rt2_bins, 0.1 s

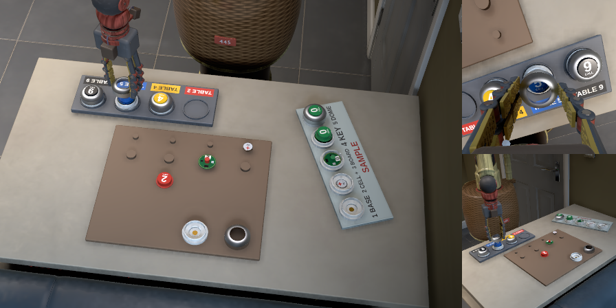R 476 -204 91, -1 0 -100, -23 -97 0, 56. Base. Camera 1612 243 1426, -59 -9 -80, -18 98 2

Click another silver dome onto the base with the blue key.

0 128 128 127 128 128 128 169 128 128 128
